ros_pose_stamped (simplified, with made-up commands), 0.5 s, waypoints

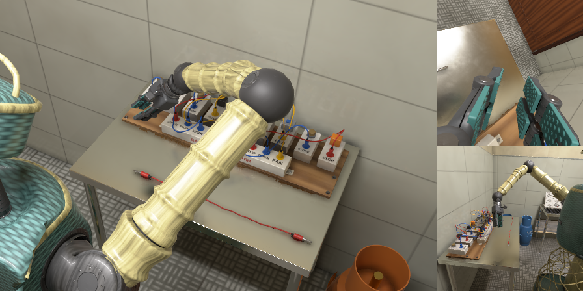R 675 98 1054, -18 65 -74, 65 64 40, 30. Base. Camera -319 -665 2198, 62 30 -72, 47 -88 4
pose: {position: {x: 0.6754, y: 0.0977, z: 1.0539}, orientation: {x: -0.302, y: -0.883, z: -0.298, w: 0.202}}
gripper: {position: 0.0297}
base: {forward: 0.0000, left: 0.0000, turn_left: 0.000}

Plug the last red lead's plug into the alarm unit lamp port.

pose: {position: {x: 0.6004, y: 0.0429, z: 0.9865}, orientation: {x: -0.510, y: -0.673, z: -0.388, w: 0.370}}
base: {forward: 0.0001, left: 0.0000, turn_left: 0.000}
